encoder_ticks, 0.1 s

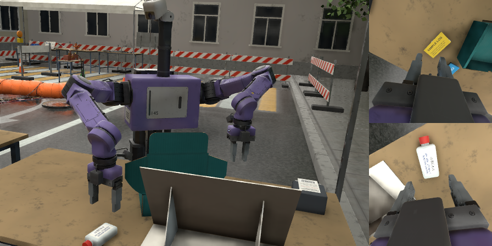R joints 108 38 50 60 -37 -88 88, 629 -354 895, 0 0 -100, -76 -66 0, 76. L joints 120 36 58 96 -40 -90 67, 525 163 959, 0 0 -100, -17 -99 0, 36. Torso joints 714. Base. Camera 1536 -476 1388, -90 36 -25, 36 93 6
3272,2475,2622,2731,1628,1049,3053,76,3410,2456,2709,3135,1590,1023,2811,36,714,0,0,2048

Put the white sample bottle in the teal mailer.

3186,2439,2620,2641,1625,1105,2986,76,3408,2454,2709,3132,1591,1023,2810,36,714,0,0,2048
